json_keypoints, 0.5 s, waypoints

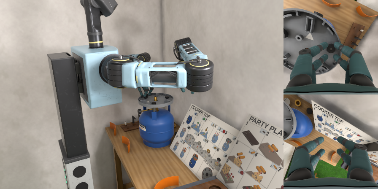R 461 -117 1120, 25 12 -96, 42 -91 0, 32, tips 19 -24 131, 19 24 131, -19 24 131, -19 -24 131. L 396 258 1006, 0 0 -100, -23 97 0, 13, tips 19 15 131, 19 -14 131, -19 -14 131, -19 15 131. Base. Camera -208 -1041 1466, 39 87 -31, 90 -42 -5
{"right": {"points": [430.9, -131.3, 1235.0, 450.1, -93.7, 1119.7, 471.6, -140.6, 1119.5], "thumb": [18.6, -24.0, 131.3], "index": [18.6, 23.7, 131.4], "middle": [-18.6, 24.4, 131.4], "ring": [-18.6, -24.2, 130.9]}, "left": {"points": [396.7, 258.4, 1125.8, 392.5, 273.9, 1005.7, 400.1, 241.8, 1005.9], "thumb": [18.8, 14.9, 131.0], "index": [18.6, -14.4, 130.8], "middle": [-18.6, -14.5, 130.9], "ring": [-18.6, 14.6, 130.9]}, "base": [0.0, 0.0, 0.000]}

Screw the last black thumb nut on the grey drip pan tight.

{"right": {"points": [431.0, -131.4, 1234.8, 450.3, -94.0, 1119.6, 471.6, -140.6, 1119.4], "thumb": [19.1, -23.4, 131.5], "index": [18.6, 23.5, 131.4], "middle": [-18.6, 24.3, 131.5], "ring": [-18.6, -24.4, 130.6]}, "left": {"points": [396.0, 258.7, 1117.8, 379.7, 258.2, 997.8, 412.6, 258.3, 997.9], "thumb": [18.7, 14.4, 131.3], "index": [18.6, -15.1, 130.6], "middle": [-18.6, -14.8, 130.6]}, "base": [0.0, 0.1, 0.000]}
